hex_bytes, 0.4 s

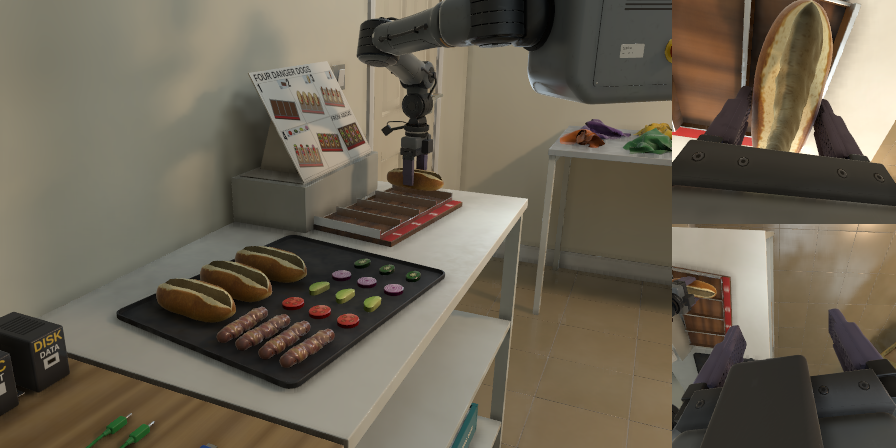R 588 6 1694, 0 100 0, 97 0 -24, 94. L 223 453 1754, 0 100 0, 56 0 83, 67. Base. Camera 529, 0 32 95, 100 0 0

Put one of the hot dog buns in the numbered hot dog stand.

8008008008008008000008047F18C47FF8027E44BD800800800
